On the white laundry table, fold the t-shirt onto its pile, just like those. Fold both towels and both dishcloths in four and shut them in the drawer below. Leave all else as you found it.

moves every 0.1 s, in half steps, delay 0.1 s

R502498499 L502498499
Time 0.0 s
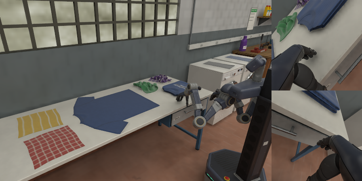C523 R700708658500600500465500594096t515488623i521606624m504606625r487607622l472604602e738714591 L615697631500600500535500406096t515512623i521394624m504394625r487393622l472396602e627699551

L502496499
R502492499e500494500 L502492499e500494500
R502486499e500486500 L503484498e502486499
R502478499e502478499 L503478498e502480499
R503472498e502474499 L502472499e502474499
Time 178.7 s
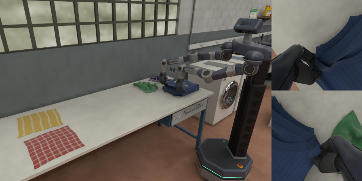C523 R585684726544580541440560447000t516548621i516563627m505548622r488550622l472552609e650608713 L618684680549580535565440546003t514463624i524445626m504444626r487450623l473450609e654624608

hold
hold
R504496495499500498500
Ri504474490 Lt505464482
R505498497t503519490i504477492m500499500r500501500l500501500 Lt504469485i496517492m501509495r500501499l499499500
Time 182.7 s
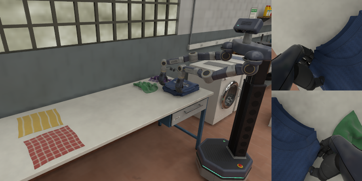C523 R586684726545580540441560447034t515522624i521572626m504572625r488572622l472574609e650608713 L618684680549580535565440546036t515478624i521428625m504428625r487427621l473425609e654624608

Li500499500
hold
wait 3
B502501500
B510507500
L501500497 B522516500
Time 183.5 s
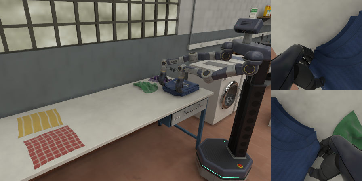C523 R585683725545580540441560447038t515520624i521573626m503573625r488574622l472576609e650608713 L617683680549580535565440547039t515480624i521426625m504426625r487425621l473424609e653624608

R498500492 B531524500
B535527500
B532524500
L507496500500500500500 B522516500
hold
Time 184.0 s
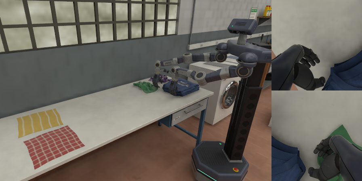C523 R567684712546579541441561447038t515520624i521573626m503573625r488574622l472576609e634608701 L599684666549580535565439546039t515480624i521426625m504426625r487425621l473424609e638624596

hold
hold
hold
hold
hold
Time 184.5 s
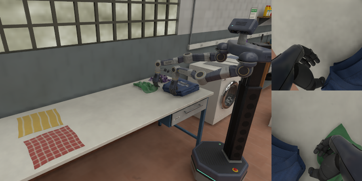C523 R568683714545580540441560447038t515520624i521573626m503573625r488574622l472576609e633608701 L601683668549580535565440547039t515480624i521426625m504426625r487425621l473424609e636623596

hold
hold
hold
hold
R505482497498502504500 L502482496498500504500
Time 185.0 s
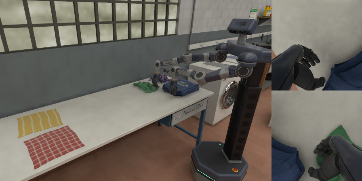C523 R568684713545580540441560447038t515520624i521573626m503573625r488574622l472576609e632608700 L600684668549580535565440547039t515480624i521426625m504426625r487425621l473424609e636623595

R506464499495504508500 L502466496495500508500
R508456502494504509500 L503458498494500509500
R510458501492506510500 L506460499494500509500
R510460501492506510500 L504460500494500509500
R511460503494506509500t500498500i500502500m500502500r500502500l500502500 L505460497494500509500t500502500i500498500m500498500r500499500l500498500
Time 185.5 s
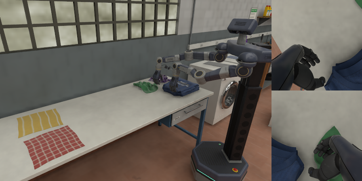C523 R569675713540585534434553446038t515520624i521573626m504573625r488574622l472576609e638603711 L600675667543585531569447549039t515480624i521426625m504426625r487425621l473424609e635621595

R535462511494512509500 L516462500496510509500
R564462520495520510500t500497500i500503500m501503500r500503500l500502500e577474577 L528466504497518511500t500503500i500497500m500497500r500497500l500497500
R580462524496526512500l500502500e597470579 L537466508496522512500
R583462524496526512500t500497500i500503500m500503500r500503500l500503500e597474567 L539464507496524512500t500503500i500497500m500497500r500497500l500497500
R582464523496526512500 L538464505496524512500e495496499
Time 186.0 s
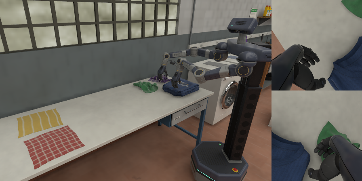C523 R582665718536590524421543456044t515517624i521577626m504577625r488577622l472579609e656597728 L606665669537590522580457541045t515483624i521423625m504423625r487423621l473421609e634619595

R579464522495526510500t500497500i500503500m500503500r500503500l500503500 L535462504496524512500t500503500i500497500m500497500r501497500l500497500e496486500
R577462523495526510500t500497500r500503500 L534460505497524511500l500497500
R580464524496524512500i500502500m500502500l500502500 L536466506496524512500t500503500i500497500m500497500r500497500l500497500
R583462524496524512500t500497500i500503500m500503500r500503500l500503500 L539464507496524512500r500497500l500498500
R583464524496526512500 L539464507496524512500t500503500i500497500m500498500r500497500l500498500
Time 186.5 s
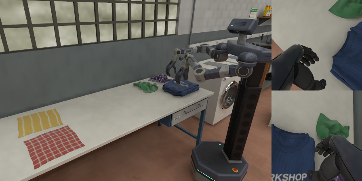C523 R604655724529595512408531475052t515513624i521580626m504580625r488581622l472583609e686591740 L615655670530595510592469523053t515487624i521419625m504419625r488419621l473416609e633617595

R581464526495526510500t500497500i500503500m500503500r500503500l501503500 L536464506496524512500t500503500m500498500r500497500l500498500
R580464524495526510500t500497500i500503500m500503500r500503500l501502500e601486490 L536464506497524511500t500503500i500497500m500498500l500497500
R579464522496526512500t501497500i500503500m500503500e601486481 L536464506497524511500t500503500m500497500r500498500l500499500
R576464521496524512500l500502500e599498475 L535464504496522512500i500498500r500498500l500498500
R551478514497514507500l500501500e557500482 L524476502498514508500l500499500
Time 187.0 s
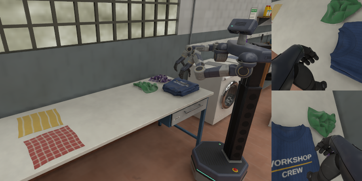C523 R625646731519598502402519498061t515509624i521585626m504585625r488585622l473587609e716588738 L624646672520598501598480502061t515491624i521415625m504415625r488415621l472413609e632613597

Rt500499500
R500500500
hold
hold
hold
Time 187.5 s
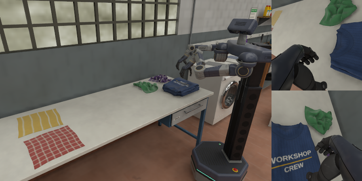C523 R629644733517598500402517502062t515508624i521585626m504585625r488585622l473588609e724588736 L625644673517598500598483498062t515492624i521415625m504414625r488414621l472412609e632611598

R505496497 L508498498
L506498499
hold
hold
hold
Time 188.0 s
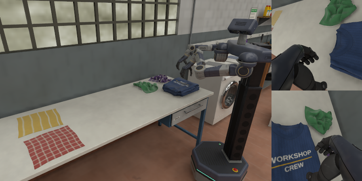C523 R629644733517598500402517502062t515508624i521585626m504585625r488585622l473588609e724588736 L626644673517598500598483498062t515492624i521415625m504414625r488414621l472412609e633611598

hold
L503498498 B500500498
B500501492
B501502481
B501503470
B501504461
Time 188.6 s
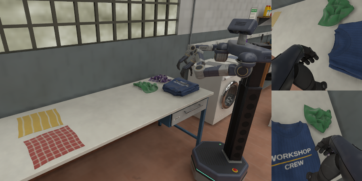C523 R633644735517598499402517505062t515508624i521585626m504585625r488585622l473588609e727588735 L628644675517598499598483495062t515492624i521415625m504414625r488414621l472412609e632611600

B501504452
B502505444
B502506437
B502506431
B502506427
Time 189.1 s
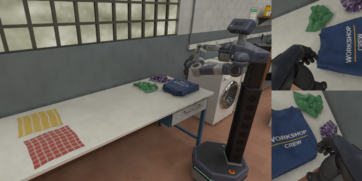C523 R657644746517598496404517524062t515508624i521585626m504585625r488585622l473588609e750588728 L641644688517598496596483476062t515492624i521415625m504414625r488414621l472412609e630611614

B503507424
B503508422
B502507422
B502507424
B502507427
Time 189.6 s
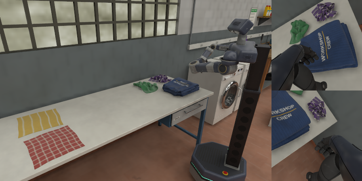C523 R696644754515598491415517550062t515508624i521585626m504585625r488585622l473588609e780588710 L664644704515598491584482449062t515492624i521415625m504414625r488414621l472412609e632611635

B502506431
B502505436
B502505443
B502505451
B501504460
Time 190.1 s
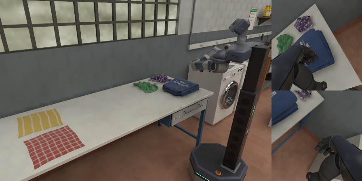C523 R732644752512598488431517570062t515508624i521585626m504585625r488585622l473588609e802588687 L688644711512598487569483430062t515492624i521415625m504414625r488414621l472412609e640611653

B501503470
B500502480
B500501491
hold
hold
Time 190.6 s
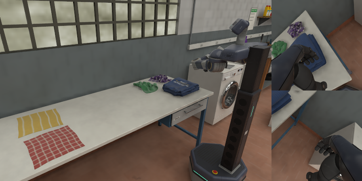C523 R745644748511598487439517577062t515508624i521585626m504585625r488585622l473588609e808588677 L697644712511598486561483423062t515492624i521415625m504414625r488414621l472412609e644611659

hold
hold
hold
Lt501499500i500499500
Lt521492501i501488499m500493501r500498500
Lt546466492i502468492m500478502r499488499l498495499
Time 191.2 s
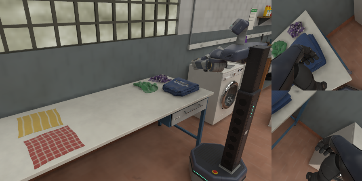C523 R745644748511598487439517577062t515508624i521585626m504585625r488585622l473588609e808588677 L697644712511598486561483423062t515492624i521415625m504414625r488414621l472412609e643611659

Lt553442475i504457482m501456494r497466494l495488495
Lt531428458i504459476m501444477r496451482l491476486
Lt493433456i503477484m501463482r496458478l490471478
Lt482459471i501490492m500484488l493478482
Lt485484491i501495494m500492492r499491492l497490490
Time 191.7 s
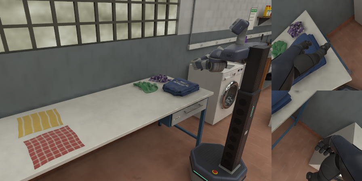C523 R745644748511598487439517577062t515508624i521585626m504585625r488585622l473588609e808588677 L697644712511598486561483423040t573413584i526362603m504354610r484364606l464389598e643611659

Lt493497500l499497497
Rt501501500i500502500 Lr500499499l500501500
Rt521512501i501514498m500507501r500503500 Lt498499500m500499499r500499498l499497496
Rt547536491i502530493m500522502r499514500l498505499
Rt553559474i504545480m500544494r497535493l495512495 Lr500499498
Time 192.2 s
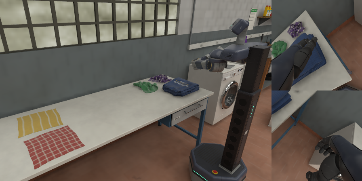C523 R745644748511598487439517577063t521510625i521590625m504587625r488586622l473588609e808588677 L697644712511598486561483423030t556396575i527357597m504347602r483356599l461381590e643611659

Rt529571458i504541476m500557477r496549481l491524486
Rt496562458i503524482m500537481r496540478l490529478 Lt501500500
Rm501515489r498522484l492522481
Ri501503496m501507492r499509491l496510490 Lt499500500
Rt492505498i501503496m500506494l499502497 Lt497499500
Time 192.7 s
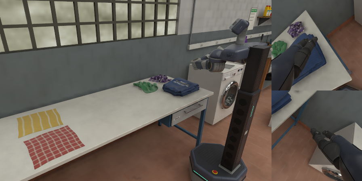C523 R745644748511598487439517577030t564598577i526640601m504647608r483641601l461619590e808588677 L697644712511598486561483423030t557397574i527357597m504347602r483358601l461380589e643611659

R488502496501500502500t495502500l500502497 L489502497501500502500
R455516492506500506500 L459516494506500506500t499499500
R425528489511500507500t499501500 L432530492511500507500t501500500
R410532487512500509500t500501499e485518537 L420534492512500509500
R410532487512500509500e483520541 L420532492512500509500t499500500
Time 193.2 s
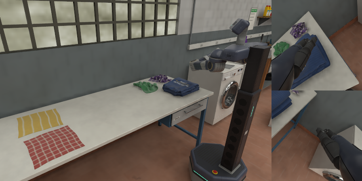C523 R736647747508599491438512578030t555603575i527643597m504653602r482645597l460623585e807590680 L689647712507599491562488422029t555396574i527357597m504347602r483358601l461380588e636615657

R415532487513500511500e481528542 L423532493512500509500t499500500
R415532487513500511500e476538545 L423534493512500512500t501500500e467512480
R415530487513500511500t501500500e471546548 L423534493512500512500t501500500e444518462
R415532487513498511500 L423534493512500509500e441522454
R413532488512498509500t501499500 L420534492512500509500e445520452
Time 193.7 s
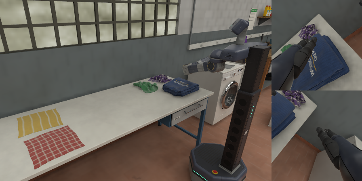C523 R711657745498600502438497578029t556604574i527643597m504653602r482645597l460623585e801599692 L667657711498600502562503422029t556396574i527357597m504347602r483358601l461379588e619621647

R413532488512500509500t499500500 L422534491512500509500t501501500e449518451
R416532488513500511500 L423534493512500509500e453516449
R416532488513500511500 L423532493512500509500t499500500
R416532488513500511500 L423532493513498511500t499500500
R414532489513500511500t501500500 L423534493513498511500
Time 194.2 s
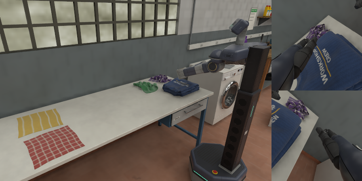C523 R687666743489598514438483577029t556604574i527643597m504653602r482645597l460623585e787618703 L645667710489598514561518423030t556397574i527357597m504347602r483358601l461379588e605626633

R414534489512500509500t501500500 L423534493512500509500e467508445
R415534487512500509500t499500500 L422534491511500510500e469506446
R416532488513500511500t499500500 L420534492512500509500e474508446
R416532488513500511500 L423534493512500509500e478508448
R414532489513500511500 L423534493513500511500e483508452
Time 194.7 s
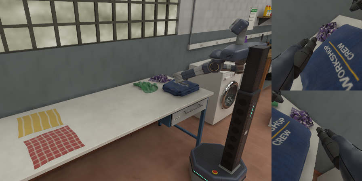C523 R662676741480595525441468574029t555604574i527643597m504653602r482645597l460623585e768638706 L623676709480595525559532426030t555396574i527357597m504347602r483358601l461379588e596630617

R425532492512500509500 L431534495512500509500
R456534497e460524492 L458534500
R484536505502500503500e484512493 L484534505l500501500
R496536509 L498536508
R496536509 L498536508l499497497
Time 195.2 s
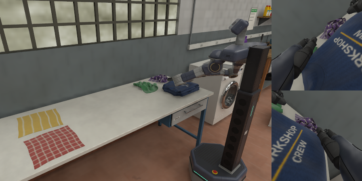C523 R646686740475592532443460571029t556604574i527643597m504653602r482645597l460623585e754647704 L608686710475591532557541429030t555396574i527357597m504347602r483358601l461380589e594632609

R494534509 L494536506l499496495
R494532506 L493534504e511508510
R497526502 L497526502
R500518500 L500518500
R503516498 L502516499
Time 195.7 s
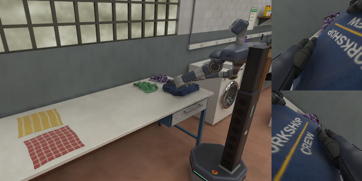C523 R645695742475591531443460571029t556604574i527643597m504653602r482645597l460623585e752650701 L607696712475591532557541429030t555396574i527357597m504347602r483358601l460380588e597636611

R503516498 L501516497
R502518499 L501518497
R499518498 L501518497
R502518499e496502500 L502516499
R502514499 L502514499
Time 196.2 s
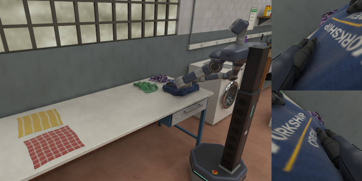C523 R645700742474591531443459571029t556604574i527643597m504653602r482645597l460623585e751652698 L607701712475591532557541429030t555396574i527357597m504347602r483358601l460380588e599638611

R502508499 L502508499
Lr499497496
Ri499500501 Lr499497495
Rt499500501 Lr500497495
Lm500501501r500497494l500497496
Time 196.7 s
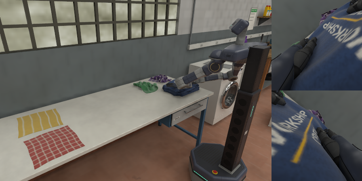C523 R645702742474591532443459571030t556604574i527644596m504654601r482645597l460623585e751653698 L607703712475591532557541429030t555396574i527357596m504346601r482356599l460379588e600639611

Li500500501r500497495
R502498499i500498501 L501498497r500497495l500497495
R502484499 L501486497r500497494l499498497
R501470497 L501470497r500496492l500501500e489484502
R502464496 L501462497r500497496e488482503
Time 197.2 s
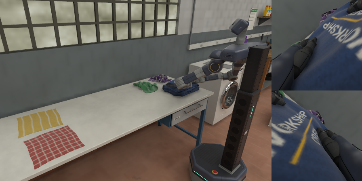C523 R645701742474591532443459571029t555604575i526643597m504654602r482645597l460623585e751652699 L607702711475591532557541429030t555396574i527356597m504346602r483355598l461378587e600639610

R504462495t501500500i500501500 L502462496r500501500l500498497e488484500
R502462496 L502464496r500503504l499496495e488486500
R502462496 L502462496r500503504e489484502
R502464496 L502464496
R502466496t501500500 L502464496
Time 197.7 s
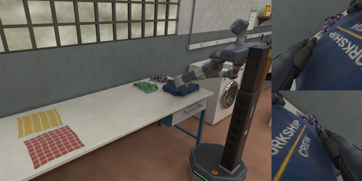C523 R646691741474591532443459571030t556604575i527644597m504653602r482645597l460623585e753649702 L607692711475591532557541429030t555396574i527357597m504347602r483354596l461379588e596634610

R502478496 L502478496
Rt499501500
Rt497501500
Rt498501500
hold
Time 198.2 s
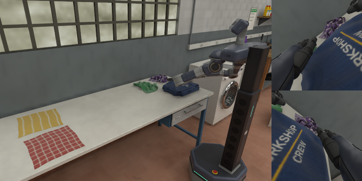C523 R646687741474591531443459571029t555604575i527643597m504653602r482645597l460623585e754648703 L608687711475591532557541429030t555396574i527357597m504347602r483355597l461379588e595633610

Rt501500500
R500500500t501500500 L500500500
R501500502t501500500 L501500502l500501501
Rt501500500 Ll500498497
Rt502499500
Rt501500500
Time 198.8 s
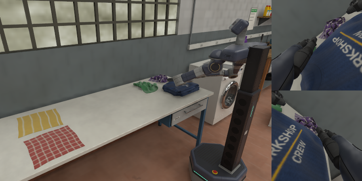C523 R646687741474591531443459571030t557604575i527643597m504653602r482645597l460623585e754648703 L608687711475591532557541429030t555396574i527357597m504347602r483355597l461380589e595633610

Rt499501500
R512502486 L511502484
R533506461e529510478 L530506461l499498497
R546510444e543514467 L546508444e503516477
R549510438e544514461 L550508439e505518478
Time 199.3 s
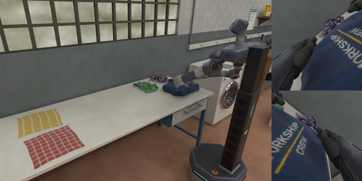C523 R650688736474591532443459571029t555604574i527643597m504653602r482645597l460623585e757649701 L612688706475591532557541429030t555396574i527357597m504347602r483355597l461379588e595634608

R549510438e543510462 L549510438e507520477
R547510439e543504467 L547512439e508520479
R547512439e543496471 L548514440e509520480
R550512439e542490477 L548512440e511518484
R539516453 L537516454
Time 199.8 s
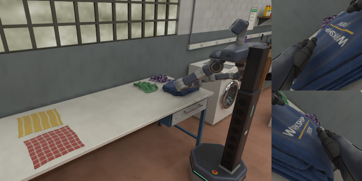C523 R663691720474591532443459571029t555604574i527643597m504653602r482645597l460623585e770651690 L625692689475591533557541429030t555396574i527357597m504347602r483355597l461380588e597640601

R519526477 L517526478
R503534493 L502532496
R499536498 L498534501
R501530497 L502530499
R503518498 L501520497
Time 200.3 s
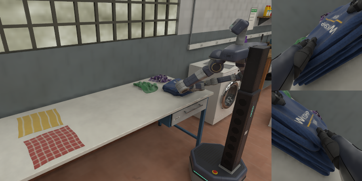C523 R667699715474591532443459571029t555604574i527643597m504653602r482645597l460623585e773651687 L628699685475591532557541429030t555396574i527357597m504347602r483355597l461380588e599643599

R502514499 L501514497
R501514497 L501512497
R501514497 L502514499
R502514499 L500514500l500498497
R502512499 L501512497t500499500l500497496e501500506
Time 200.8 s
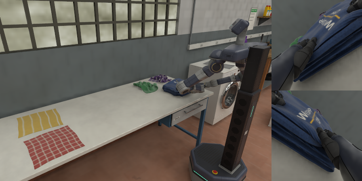C523 R667703715474591532443459571030t555604574i527644596m504653602r482645597l460623585e773652686 L629703685475591532557541429030t555396574i527356597m504347602r483355597l461379588e601645599

L501506497i500501500l500500499
R500494500i500498501r500499501 L500494500l499500498
R498474501 L498476501t500500501l499500498
R499460503i500498502 L498460501l499497493
R498454501i500499501 L498454501t501501500l499497495
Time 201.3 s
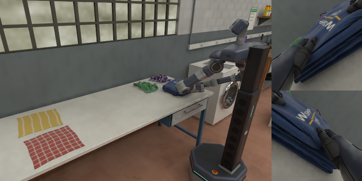C523 R667700715474591532443459571029t555604574i527643597m504653602r482645597l460623585e773652686 L628701685475591532557541429029t556396574i527357597m504347602r483355597l460379588e600644599

R498454501i500501500 L498452501t498500500l500499498
R498454501 L498454501t499500500l500501501e490484506
R487464501 L480456494497498499500t501500500l500501501e478474495
R469486500 L447460483492500495500t501500500e463456466
R455500499 L423460474491500494500l500500501e455442445
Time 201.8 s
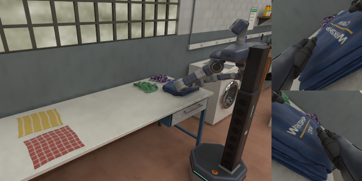C523 R664689716474591531443459571029t555604574i527644597m504653602r483645597l460623585e773650689 L625689685476592530558539428029t556396574i527357597m504347602r483355597l460378585e596640598

R451504500 L417460471490500492500e456436440
R452504499 L420462472490500492500l500499500e463432443
R453502500 L421462473490500492500e470430443
R453502500 L421460473490500492500e476426445
R455504499 L420460472490500492500e480420449
